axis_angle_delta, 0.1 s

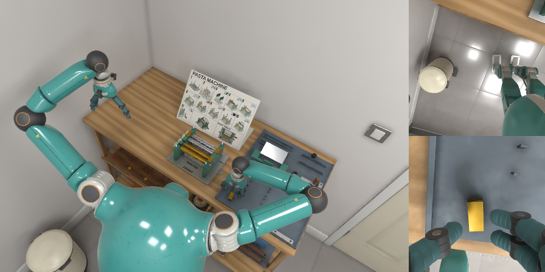R 331 -225 64, 0 0 -100, -7 -100 0, 26, tips 0 -22 145, 12 20 147, -12 21 147. L 330 330 408, 0 0 -100, 0 -100 0, 126, tips 0 75 145, 12 -74 147, -12 -74 147. Base. Camera -330 -218 1249, 61 14 -78, 30 -95 6

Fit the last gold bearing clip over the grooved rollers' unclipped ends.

right position: 0.1 0.0 -0.8; rotation: 0.00 0.00 -1.00 0.5; gripper: 2.6; thumb: 0.0 0.0 0.0; middle: 0.0 -0.1 0.0
left position: 0.0 0.0 0.0
base: 0.0 0.0 0.0
